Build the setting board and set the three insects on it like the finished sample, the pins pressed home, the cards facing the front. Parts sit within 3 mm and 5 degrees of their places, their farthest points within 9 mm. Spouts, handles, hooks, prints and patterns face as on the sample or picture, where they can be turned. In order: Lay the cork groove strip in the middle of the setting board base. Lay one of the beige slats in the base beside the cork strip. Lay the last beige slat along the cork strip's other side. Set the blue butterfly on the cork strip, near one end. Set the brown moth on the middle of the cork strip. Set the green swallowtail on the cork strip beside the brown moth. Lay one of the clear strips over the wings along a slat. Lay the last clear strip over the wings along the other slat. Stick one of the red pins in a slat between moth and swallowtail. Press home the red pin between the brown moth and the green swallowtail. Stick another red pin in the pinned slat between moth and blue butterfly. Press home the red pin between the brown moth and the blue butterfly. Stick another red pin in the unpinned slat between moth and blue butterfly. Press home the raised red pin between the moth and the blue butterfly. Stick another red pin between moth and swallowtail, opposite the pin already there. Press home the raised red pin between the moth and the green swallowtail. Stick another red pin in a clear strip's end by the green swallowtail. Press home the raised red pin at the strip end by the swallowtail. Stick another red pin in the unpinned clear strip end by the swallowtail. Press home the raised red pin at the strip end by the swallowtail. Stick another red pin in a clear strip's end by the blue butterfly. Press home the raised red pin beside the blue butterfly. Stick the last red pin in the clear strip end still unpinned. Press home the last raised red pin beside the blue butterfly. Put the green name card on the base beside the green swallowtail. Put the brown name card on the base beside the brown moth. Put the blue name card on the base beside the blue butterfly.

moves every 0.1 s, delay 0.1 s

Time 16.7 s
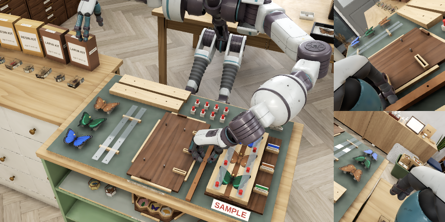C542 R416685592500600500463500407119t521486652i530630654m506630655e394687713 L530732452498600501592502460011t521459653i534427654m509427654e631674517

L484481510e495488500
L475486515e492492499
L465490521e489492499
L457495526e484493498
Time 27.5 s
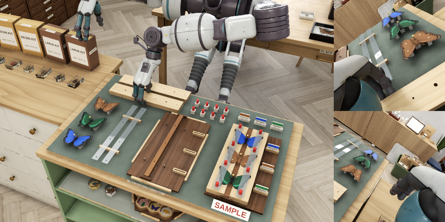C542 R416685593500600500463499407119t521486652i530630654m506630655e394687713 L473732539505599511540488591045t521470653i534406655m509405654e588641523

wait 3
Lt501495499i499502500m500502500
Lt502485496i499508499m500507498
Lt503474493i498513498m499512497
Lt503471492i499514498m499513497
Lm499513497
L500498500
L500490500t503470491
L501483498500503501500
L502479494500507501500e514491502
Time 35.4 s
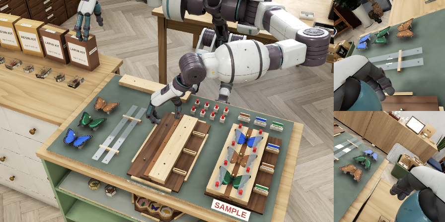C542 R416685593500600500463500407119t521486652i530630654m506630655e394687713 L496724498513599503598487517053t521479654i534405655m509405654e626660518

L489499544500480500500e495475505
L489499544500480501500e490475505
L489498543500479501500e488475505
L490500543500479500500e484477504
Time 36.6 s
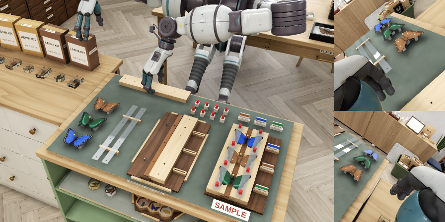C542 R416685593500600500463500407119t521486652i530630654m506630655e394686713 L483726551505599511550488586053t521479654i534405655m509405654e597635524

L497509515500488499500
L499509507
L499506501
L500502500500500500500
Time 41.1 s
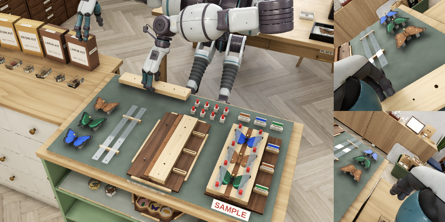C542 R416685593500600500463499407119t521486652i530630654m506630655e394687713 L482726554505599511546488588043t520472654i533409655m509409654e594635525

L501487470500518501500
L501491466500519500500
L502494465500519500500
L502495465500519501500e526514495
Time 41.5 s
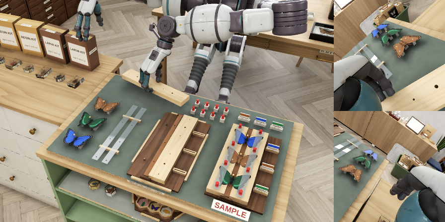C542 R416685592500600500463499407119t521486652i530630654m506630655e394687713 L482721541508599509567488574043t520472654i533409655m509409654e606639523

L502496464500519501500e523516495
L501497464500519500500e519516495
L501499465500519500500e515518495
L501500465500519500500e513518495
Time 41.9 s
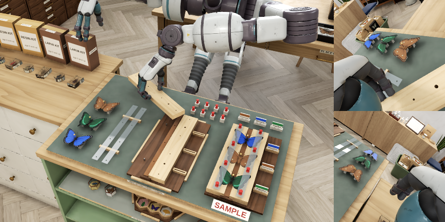C542 R416685593500600500463499407119t521486652i530630654m506630655e394687713 L483720527510599506584488553043t520472654i533409655m509409654e614645521

L502500465500519501500e510519495
L502500464500518501500e507519495
L502500464500518500500e503522494
L501500465500519500500e498522494
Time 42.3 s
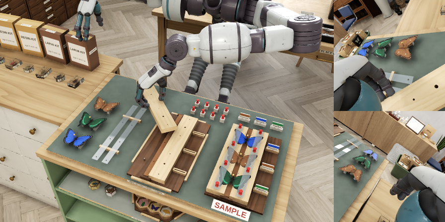C542 R416685593500600500463499407119t521486652i530630654m506630655e394687713 L484720512511599503595489529043t520472654i533409655m509409654e617653518

L501500465500519500500e497520495
L501500465500519500500e493520495
L501499465500519500500e490522495
L501500465499519500500e485520495
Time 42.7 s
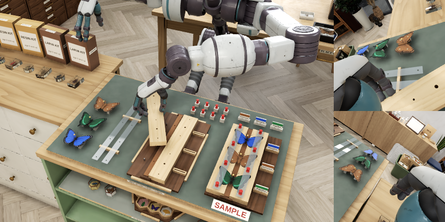C542 R416685592500600500463499407119t521486652i530630654m506630655e394687713 L484720497512599501599488503043t520472654i533409655m509409654e614662516

L501502465499519500500e482517496
L501502465500519500500e479515497
L501501467500519500500
L502502470499518500500
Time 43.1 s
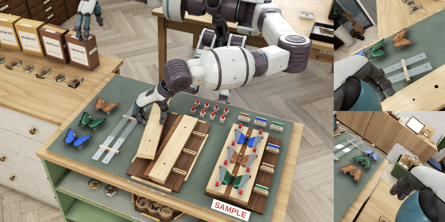C542 R416685592499600500463499407119t521486652i530630654m506630655e394687713 L484720483511599498596489476043t520472654i533409655m509409654e606669515

L501504477499514500500
L500506487499508499500
L500505495
hold
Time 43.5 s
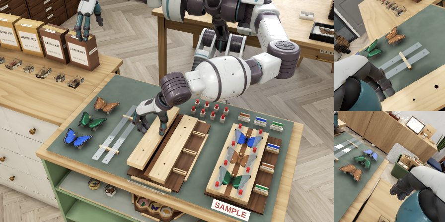C542 R416685592500600500463500407119t521486652i530630654m506630655e394687713 L484723475511599495591488460043t520472654i533409655m509409654e600673514

hold
hold
hold
L500504500502499502500
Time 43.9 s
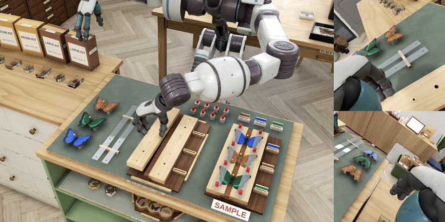C542 R416685592500600500463499407119t521486652i530630654m506630655e394687713 L485723475511599495591488460043t520472654i533409655m509409654e600673514

L500508500505499504500
L501510499
L501507499
L501503499
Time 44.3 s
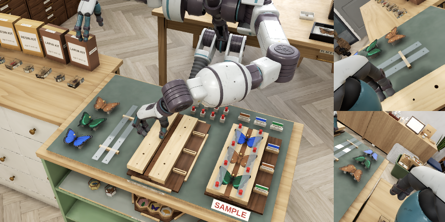C542 R416685592500600500463500407119t521486652i530630654m506630655e394687713 L485726474507600499592493461043t520472654i533409655m509409654e601677514

L502501500
L501501500499500498500
L500502500498500496500e495492501
L498505501498500496500
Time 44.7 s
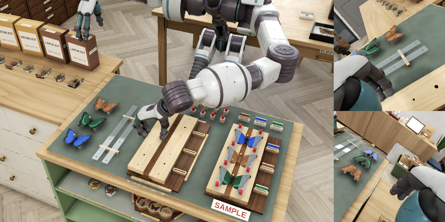C542 R416685593500600500463499407119t521486652i530630654m506630655e394687713 L485727475510599498591490461043t520472654i533409655m509408654e600676514

L498507501499500496500
L499508501
L499506500
hold
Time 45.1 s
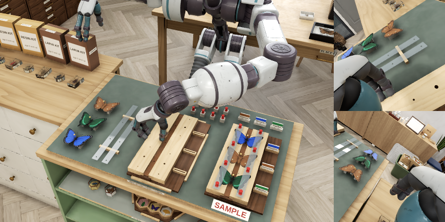C542 R416685592500600500463500407119t521486652i530630654m506630655e394687713 L485730475513599497591487461043t520472654i533409655m509409654e598676514

L500501500499500500500t505469491i499513497
hold
hold
L500501500t504477494i499510498m500509498
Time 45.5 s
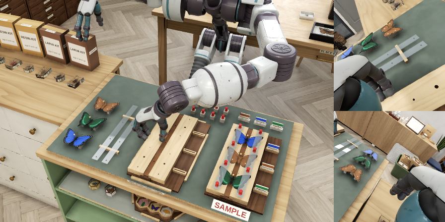C542 R416685593500600500463499407119t521486652i530630654m506630655e394687713 L485730475513599496591486461044t520473654i534409655m509408654e598675514

Lt501492499i500503500m500503500
Lt500501500i500499500m500499500
hold
Lt500501500i500499500m500499500
Lt500501500i500499500m500499500
Lt500504500i500497500m500497500
Lt501509500i500493500m500492500
Lt501513500i500493500m500492500
Lt502512499i500496500m500495500
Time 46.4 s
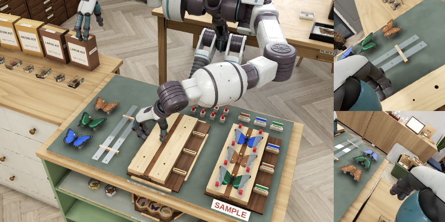C542 R416685593500600500463499407119t521486652i530630654m506630655e394687713 L485730475514599496591486461055t520478653i534403655m509402654e598675514

Lt502508499m500499500
Lt501500500i500501500m500502500
L500499501t500496500m500503500
L498494503m500502500
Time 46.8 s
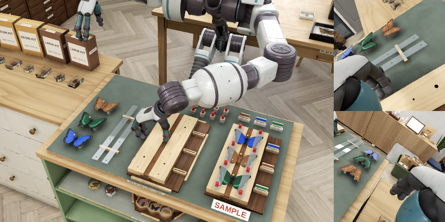C542 R416685593500600500463499407119t521486652i530630654m506630655e394687713 L485730475514599496591486461066t522486653i534401655m509400654e599676514

L496489506
L492486513
L489487519e499491501
L488489520e498491501
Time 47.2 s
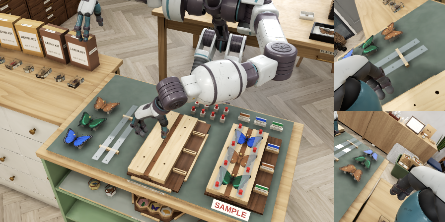C542 R416685592500600500463500407119t521486652i530630654m506630655e394687713 L483726478513599496591486461061t522483653i534401655m509401654e598673515

L490492516e498494501
L494496509e499496501
hold
L500500500
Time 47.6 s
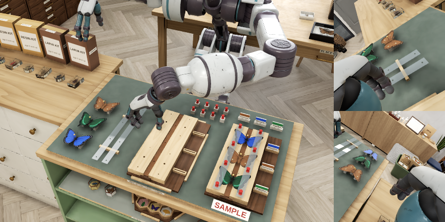C542 R416685593500600500463499407119t521486652i530630654m506630655e394687713 L479723484514599496591486461061t522483653i534401655m509401654e597671515

hold
hold
Lt500503501i499496501m500506498
Lt499512502i495486502m498522486
Lt500521501i492476500m498537465
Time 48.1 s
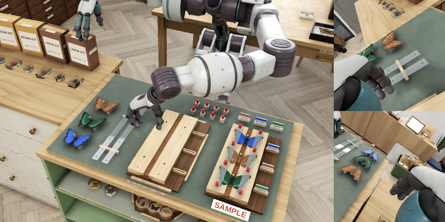C542 R416685593500600500463499407119t521486652i530630654m506630655e394687713 L479723484513599496591486461062t522485653i533399655m509405653e597671515

Lt500524499i491479499m500537449
Lt500520497i492483496m501520457
Li497492497m501507474
Li498496498m501502490
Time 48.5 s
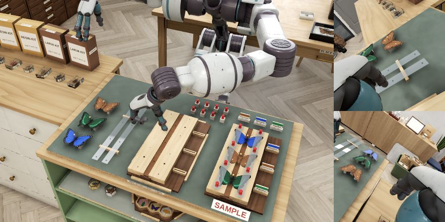C542 R416685593500600500463499407119t521486652i530630654m506630655e394687713 L479723484513599496591486461081t521511653i523374654m508444600e597671515

Lm500501495
hold
hold
hold
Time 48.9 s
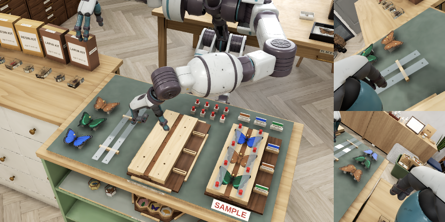C542 R416685593500600500463499407119t521486652i530630654m506630655e394687713 L479723484513599496591486461083t521514652i522376654m508445593e597671515

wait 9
L493498499500497501500t500492501i499504500
L486496498500494501500t500489501i499507500
L478496497500491502500t500487501i499509500
L472497496500489502500t500488500i500507498
L470498496500488502500t500489500i500507499e481495503
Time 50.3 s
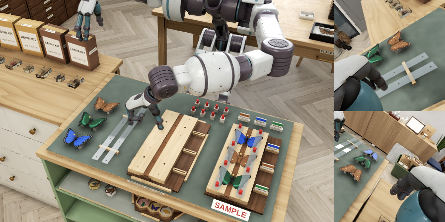C542 R416685593500600500463499407119t521486652i530630654m506630655e394687713 L473722483512599498595488470066t521502653i521385655m508445593e592670515

L469499496499488502500t500489500i500508500e479494503
L470499495499488503500t500490498i500509497e480494503
L470500496499488503500t501489491i501510491
L470499495499488503500t502489484i502510485
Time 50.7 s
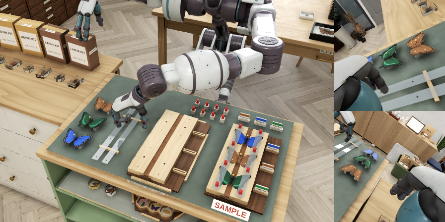C542 R416685593500600500463500407119t521486652i530630654m506630655e394686713 L460721481509600500599491486047t521488652i521397653m508445593e583668517

L469500496499489502500t503490483i503509484
L469500495498489502500t502493488i503509489
L469499496498488503500t501493494i502510495
L470500496499488503500t500491498i501510499e479495507
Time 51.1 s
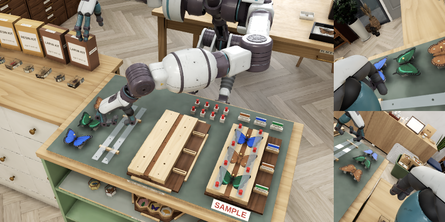C542 R416685592500600500463500407119t521486652i530630654m506630655e394686713 L447721480507600500600493502028t524476634i525409636m508445593e574668519

L471500496499488503500t500491499i501510500e478492508
L470500496499488502500i501510500
L469501496498488502500t500495500i501505500
L469503496499488503500t500493500i501505500
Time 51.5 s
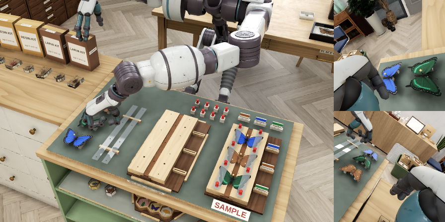C542 R416685593499600500463500407119t521486652i530630654m506630655e394686713 L435721478504600501598496520012t524466633i526422635m508445593e563666523

L470503495499488503500t500495500i500501500
L471504495499489502500t500501499i501505498m500500499
L470505496498489502500t500503500i500501500m501500500
L470507496498488502500t499500500m501500500
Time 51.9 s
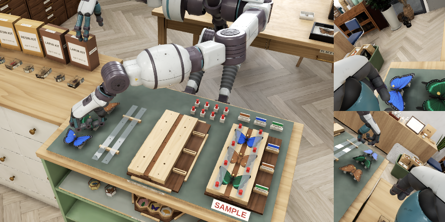C542 R416685592499600500463500407119t521486652i530630654m506630655e394686713 L423722476501600501594499535007t524462633i527425635m508445593e551667528

L471509497498488503500t500497501m500500501e472515512
L477512497499490502500t500495500e479521511
L484516498499491502500t501496498i501504498m499500499e485521506
L491515498t500498500i500499500m500500499e492516503
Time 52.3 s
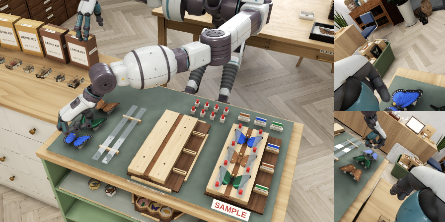C542 R416685593500600500463500407119t521486652i530630654m506630655e394687713 L412727475498600500587502549005t524460633i527425635m509446593e541674533

L497513500i500499500e500511500
L500508500i499498501m500500501e502506499
Le501502499
hold
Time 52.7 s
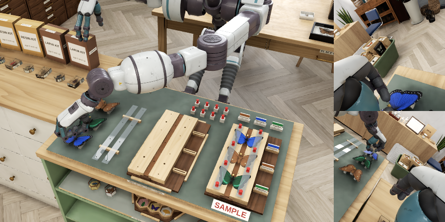C542 R416685592500600500463499407119t521486652i530630654m506630655e394687713 L411731475497600499586503552003t524459633i527425635m508446593e540677533

hold
Lt500498500i500502500
Lt500494500i501505500
hold
Li501505500
